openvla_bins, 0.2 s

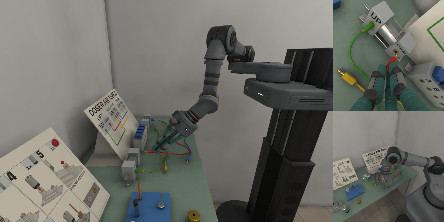R -44 165 704, -70 67 24, -71 -66 -24, 10. Base. Camera 477, 1 -94 -34

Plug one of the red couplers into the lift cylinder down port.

121 144 135 128 142 129 1 128 128 128
